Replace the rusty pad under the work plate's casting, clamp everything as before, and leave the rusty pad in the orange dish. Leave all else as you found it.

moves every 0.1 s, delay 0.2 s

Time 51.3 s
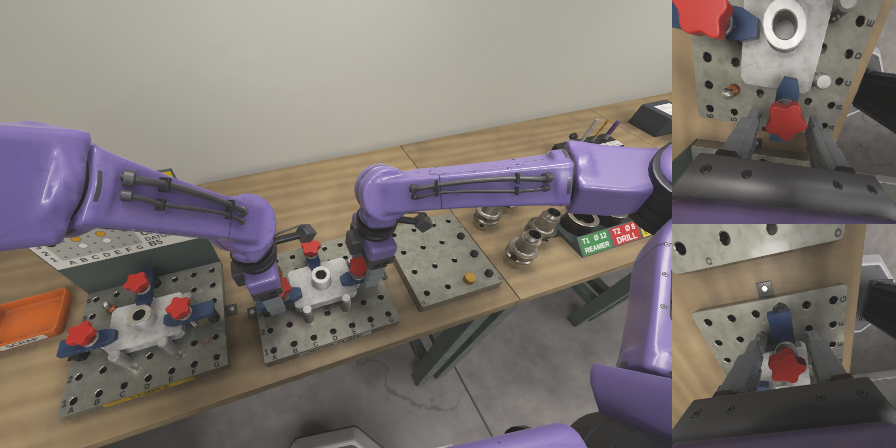C549 R514632333493600498531500405058e594552308 L468631319507600502530500405058e444513267

R506509502499500505500
L496505498
hold
hold
hold
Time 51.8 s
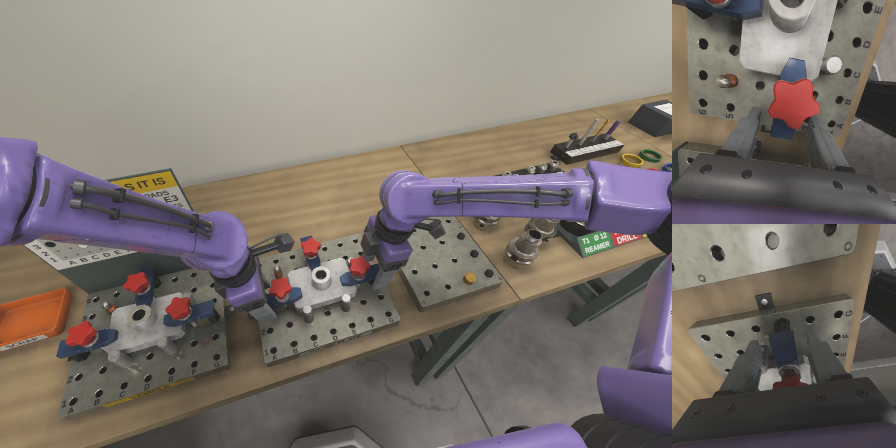C549 R518636335484599495531500405058e601557305 L464636317516598506531500405058e434514269

hold
R500500500500500500460 L500500500500500500460
R500500500500500500460 L500500500500500500460
R500500500500500500460 L500500500500500500460
R500500500500500500473
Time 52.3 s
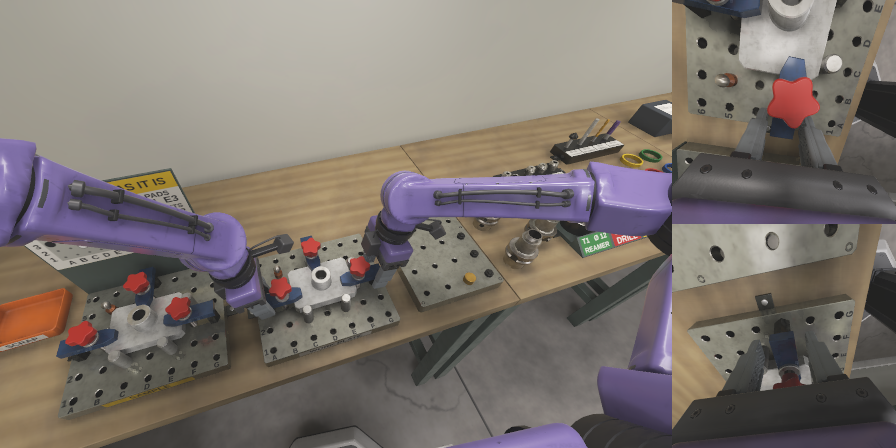C549 R518636335483598495531500405037e601557305 L464636317517598506531500405027e434514269

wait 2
R500497500 L500497500
R500492500 L500492500
R500489499e502499498 L500489500
hold
R500494499
R500496500 L500496500
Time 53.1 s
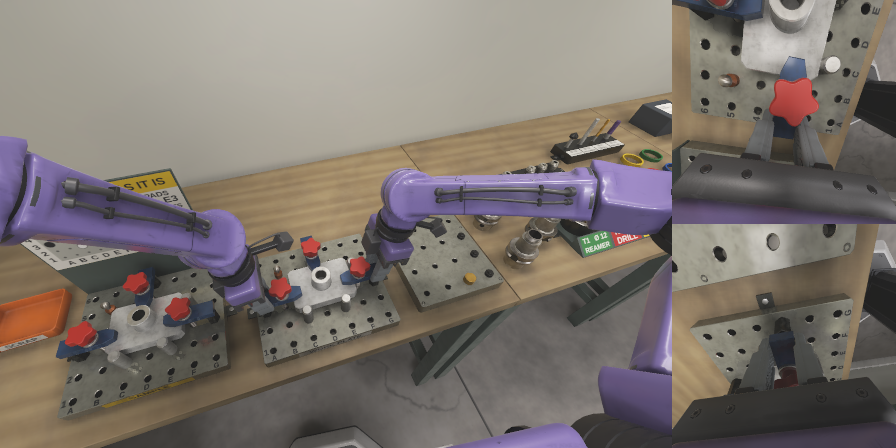C549 R518635334483598495531500405028e601557304 L464634317516599506530500405027e434513268

hold
hold
hold
hold
hold
hold
